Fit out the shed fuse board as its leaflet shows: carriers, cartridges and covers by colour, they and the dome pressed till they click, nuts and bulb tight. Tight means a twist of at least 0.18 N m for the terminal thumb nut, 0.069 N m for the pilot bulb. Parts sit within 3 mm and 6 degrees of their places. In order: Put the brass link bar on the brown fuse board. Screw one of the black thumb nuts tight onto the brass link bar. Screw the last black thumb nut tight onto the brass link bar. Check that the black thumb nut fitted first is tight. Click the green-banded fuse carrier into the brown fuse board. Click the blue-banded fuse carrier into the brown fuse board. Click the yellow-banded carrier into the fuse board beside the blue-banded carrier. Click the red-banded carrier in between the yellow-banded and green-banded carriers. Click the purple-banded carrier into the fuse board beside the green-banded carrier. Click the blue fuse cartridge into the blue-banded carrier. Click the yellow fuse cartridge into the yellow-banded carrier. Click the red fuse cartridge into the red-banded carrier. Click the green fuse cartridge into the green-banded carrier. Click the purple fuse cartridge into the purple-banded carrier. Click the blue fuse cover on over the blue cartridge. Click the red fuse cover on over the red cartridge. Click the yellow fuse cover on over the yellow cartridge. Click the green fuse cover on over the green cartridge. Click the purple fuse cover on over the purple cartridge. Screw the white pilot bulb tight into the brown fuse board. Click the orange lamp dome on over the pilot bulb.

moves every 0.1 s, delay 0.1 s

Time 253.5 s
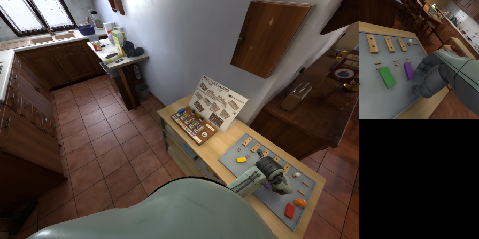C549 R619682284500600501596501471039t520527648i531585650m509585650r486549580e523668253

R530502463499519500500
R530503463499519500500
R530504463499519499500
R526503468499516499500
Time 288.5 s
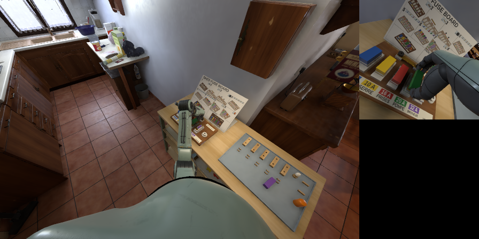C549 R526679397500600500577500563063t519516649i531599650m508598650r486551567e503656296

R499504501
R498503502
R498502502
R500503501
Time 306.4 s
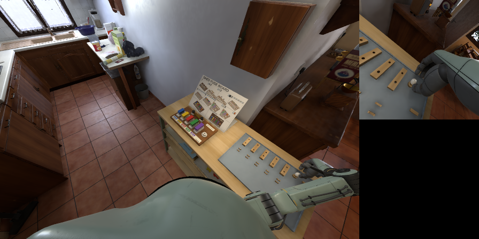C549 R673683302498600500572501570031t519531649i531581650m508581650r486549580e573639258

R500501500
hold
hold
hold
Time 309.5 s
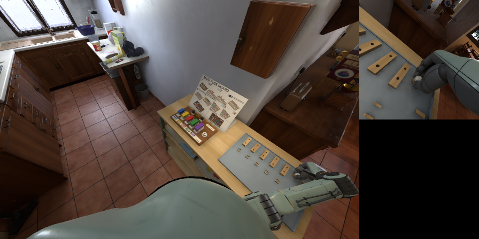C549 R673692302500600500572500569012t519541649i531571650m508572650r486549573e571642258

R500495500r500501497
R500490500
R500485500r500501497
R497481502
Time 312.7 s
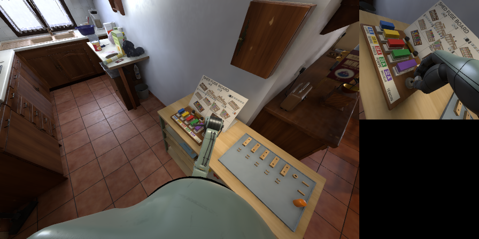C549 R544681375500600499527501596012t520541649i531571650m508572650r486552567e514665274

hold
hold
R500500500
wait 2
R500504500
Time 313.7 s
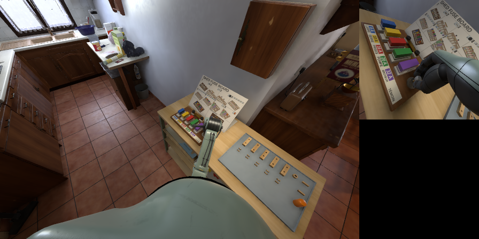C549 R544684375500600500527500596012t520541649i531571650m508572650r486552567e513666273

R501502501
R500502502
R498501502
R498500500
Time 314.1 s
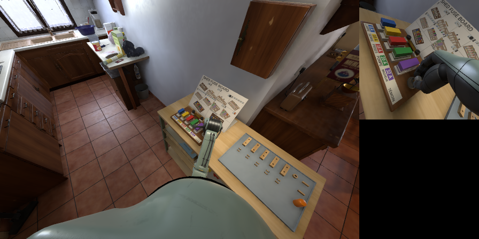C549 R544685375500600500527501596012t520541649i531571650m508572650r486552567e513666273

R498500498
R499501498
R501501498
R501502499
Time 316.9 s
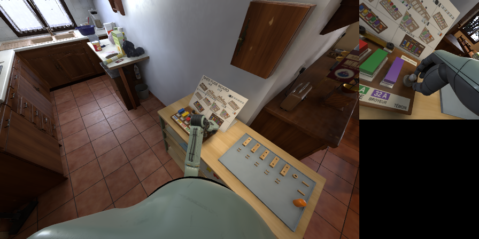C549 R548685374500600500587500549023t519535649i531576650m508578650r486552567e508664281

R477500520t505503500i500501500
R480500499t509509500r500499505
R496500477t502503500r500499504
R514500467r500499505
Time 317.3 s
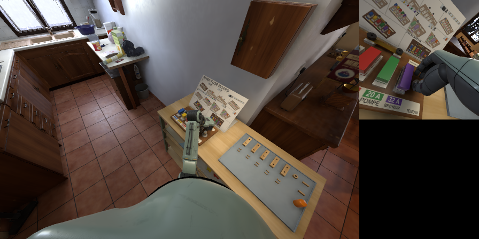C550 R541685378500600499587500549023t519535649i531577650m508577650r486550573e507663281

R522501480t499499500m499494498
R519501502i499496499
R503501523
R486501532r500500501
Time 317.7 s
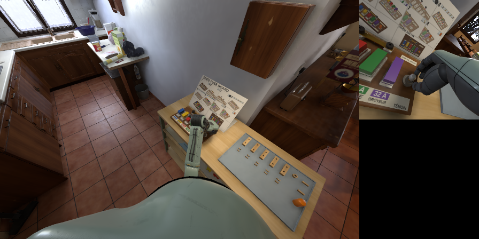C549 R548685374500600500587500549023t519535649i531577650m508577650r486549578e508664280

R478500519t505503500
R481500499t507508499
R496500478t502503499r500500501
R513499468t500501500
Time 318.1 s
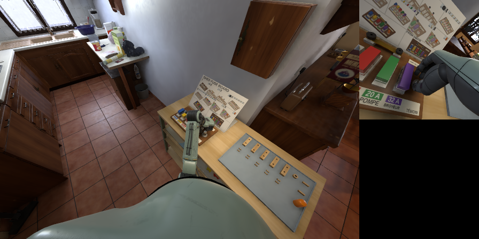C549 R541685377500600500587500549023t520536649i531577650m508579651r486549578e507664279

R521501479
R519501501
R503501523
R487501533
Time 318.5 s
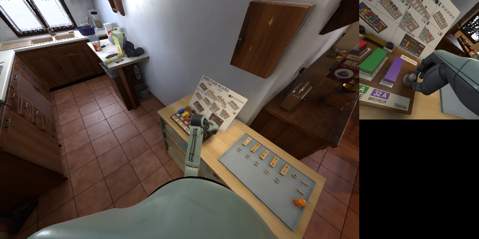C549 R548685374500600500587500549022t519536649i531577650m508576650r486549579e508664280

R478500520
R481500499t508508499
R496500477t502502499
R513499468
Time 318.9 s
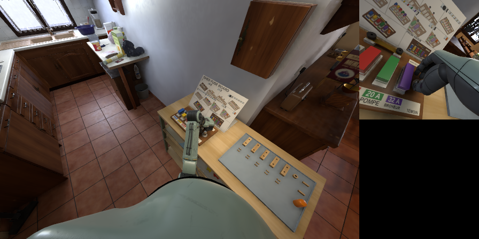C549 R541685377500600500587500549023t520536649i531577650m509579651r486549579e507664279

R521501480
R519501501
R503501523i499498500
R487501532
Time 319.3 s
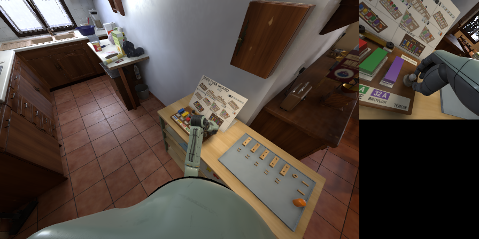C549 R548686374500600500587500549022t519535648i531577650m508576650r486549579e508664280

R478500520
R481500500t507508500
R496500477t501503500
R513499467t500501500
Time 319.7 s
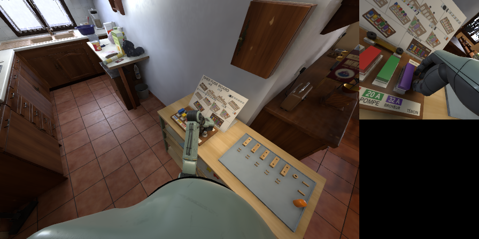C549 R541686377500600500587500549023t520536649i530576650m508579650r486549579e506664279

R521500480
R520501501t499499500
R504501523i500498499
R486501532
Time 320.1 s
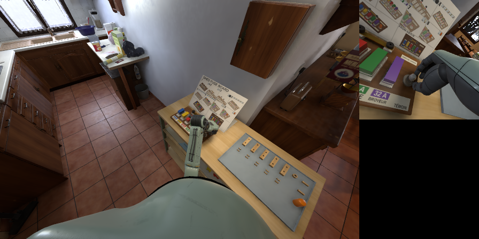C549 R548686374500600500587500549022t519536648i531577650m508577650r486549579e508664280

R477500520t506502500
R480500500t510508500
R496500478t503503500
R512499467t500501500
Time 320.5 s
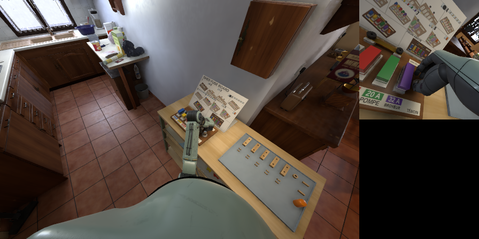C549 R541686377500600500587500549023t520535649i531576650m509579651r486549579e507664279

R512501474
R505501489
Ri499493499
Ri499493499
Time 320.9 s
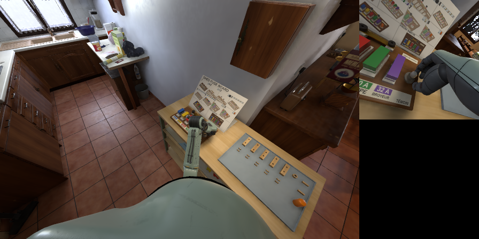C549 R544686370500600500587500549024t520536649i532581651m508577650r486549579e506666275

R500500501i499493499
R508500504i499493498
R513501511i499493498
R503500524i499497499
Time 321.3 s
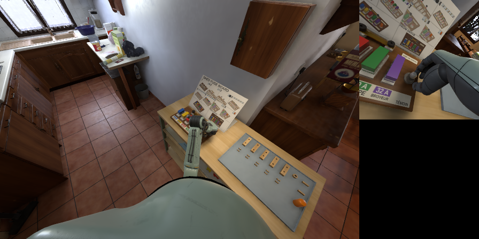C549 R547686371500600500587500549020t520536649i530574649m508576650r486549579e508665277

R487500532i500502501
R478499520i500503501
R480500500t508508499i501503501
R496501478t502503499
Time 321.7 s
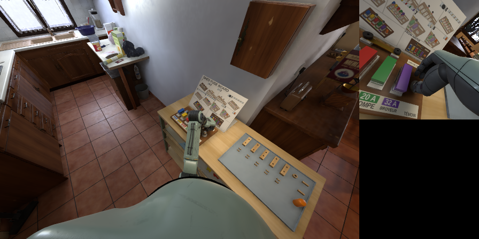C549 R542686379500600499587500549022t519535649i530575650m508576650r486549579e507663282

R514500467t500501500
R522501479
R519501501
R503500523
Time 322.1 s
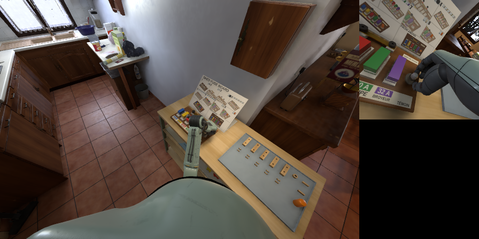C549 R547686372500600500587500549022t520536649i531577650m508577650r486549579e508665278

R486500532
R478500520t506502500
R480499501t513507500
R496500478t504503500
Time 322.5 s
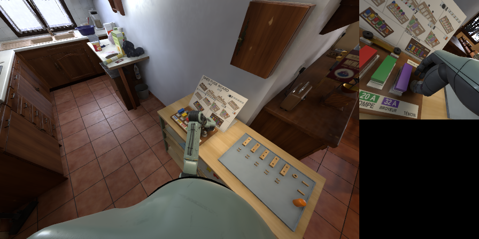C549 R542686379500600499587500549023t519534649i531577650m508576650r486549579e507663282

R513500468t500501500
R521501479
R520501501
R504501523
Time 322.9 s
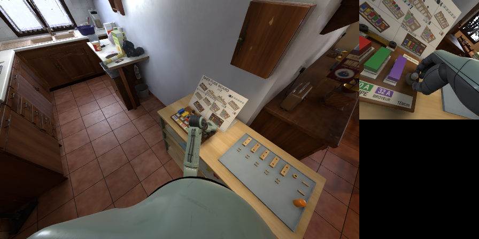C549 R547686372500600500587500549022t520536649i531577650m508577650r486549579e508665277

R486501532
R477499520
R478499502t515506500
R496500479
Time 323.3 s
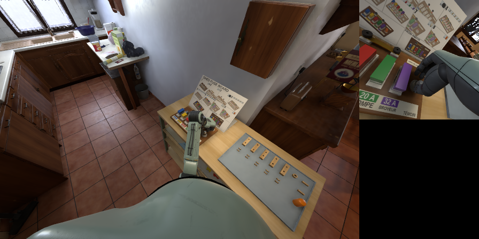C549 R542686379500600499587500549023t518534649i531577650m508576650r486549579e506663282

R513500468t501501500
R522501479t499500500
R520500499
R502500512500497500500
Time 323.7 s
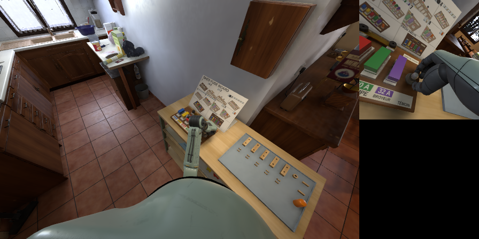C549 R547686372500600500587500549022t520536649i531577650m508577650r486549579e508665277

R486501513500492500500
R487500508500482500500
R496499502500473500500
R501499499501468500500
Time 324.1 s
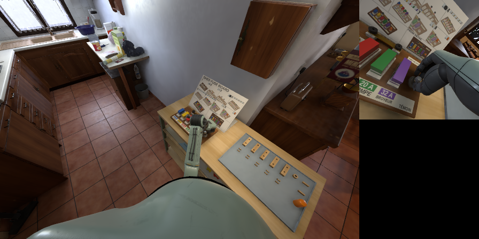C549 R544687375500600499579500561022t519535649i531577650m508576650r486549579e508665276

R502500499501469500500
R501499500501481500500
hold
hold
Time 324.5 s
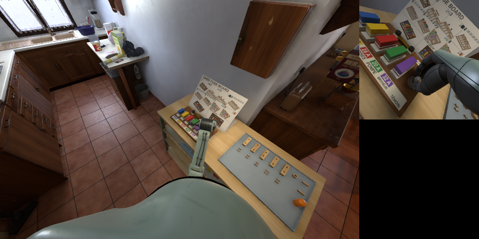C549 R544686375500600500548500587022t520536649i531577650m508576650r486549579e510666272

hold
hold
Rt500503500i500496500m500497500
Rt500504500i500494500m500495500
Rt500504500i500494500
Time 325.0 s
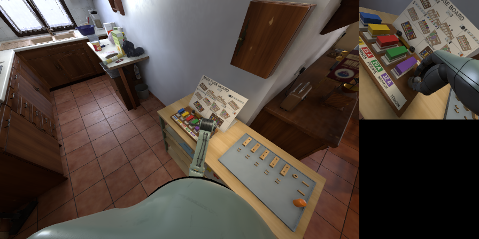C549 R544686375500600500549500587019t520536649i531575650m508575650r486549579e511666272

Rt500499500i500494500m500495500
Ri500494500m500495500
Rt500502500i499498500m500499500
Rt501510498i499497499m500499499r500500499
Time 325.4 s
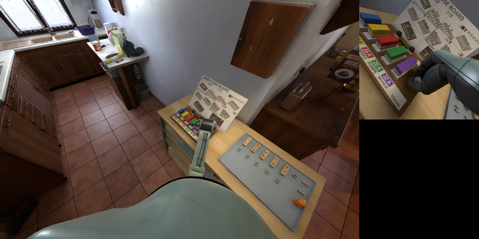C549 R544686375500600501549499587015t520536649i531569651m508570650r486549579e511666272

Rt501517495i498496497m500496497r500500496
Rt501517495i499494497
Rt501512497i499494498r500500496
Ri499494498r500500497
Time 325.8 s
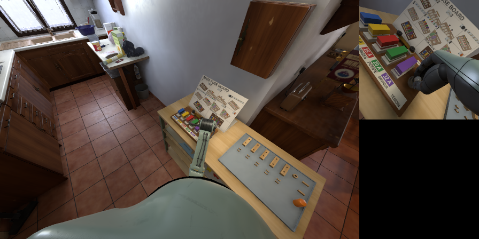C549 R544686375500600500549500587012t520539648i531570650m508571649r486549576e511666272

Rt501513497m499495498r500500497
R500500500500506500500t501514496i499494498r500501497
R500500500500518500500r500501497
R500500500499526500500i498493498m500494498r500501497
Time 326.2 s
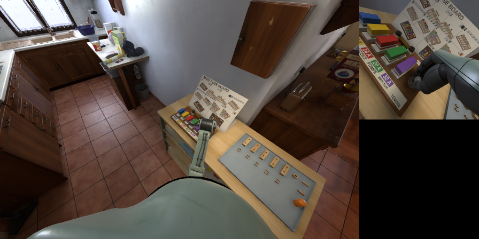C549 R544686375500600500555500583012t519539649i531569650m508571649r486549572e510666273

R500500500499528500500t503512497i498494498m500495498r500501497
R501500500500528500500t504512496m500494497r500501497
R501500500500529500500t506512497m500493497r500501498
R500500500499529500500t506513496r500501499
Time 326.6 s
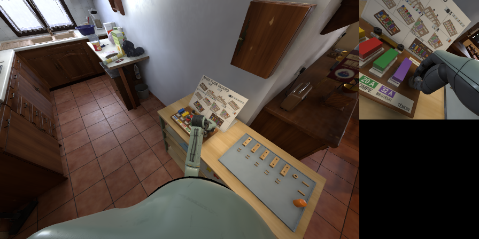C549 R544686375499600500585500553011t516540648i531569650m508572650r486551568e507664279

R500500500499528499500t507513496
R500499500500522499500t508515496i499494498m499492497
R500499499500511500500t509516496m499491496
Rm499490496
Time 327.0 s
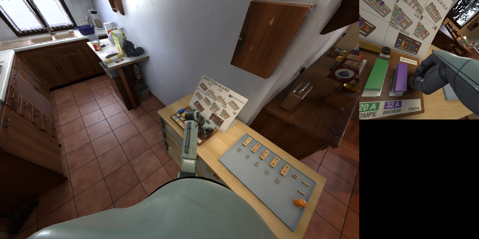C549 R544686375500600501598500520011t515540648i531567649m508573650r486551568e506661285

Ri498495498
hold
R501500499t505507498i499497499m500495498
R501501499t500499500i501500500m500499500
Ri500501500m500501500
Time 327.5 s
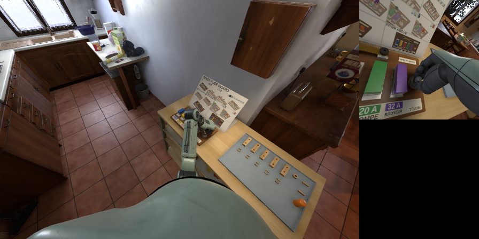C549 R544687375500600500598500519011t515539648i532567650m508573650r486551568e506661286

hold
R500495499t501500500i499501500m500501500
R500486500t500499500i500501500m500502500
R504476497t500496500i500504500m500505500r500500501
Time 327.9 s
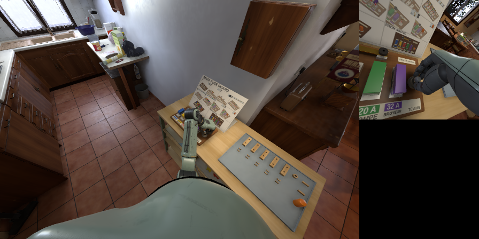C549 R544685375500600500598500519015t516538648i532570650m508574650r486551568e506661286

R510469490t502492500i500512500m500508500r500498505
R520473480t503490500i499514500m500510500r500499506
R531485470499499500500t503489500i499514500m500511500r500499506
R538495464t502492500i499509500m500508500r500499506
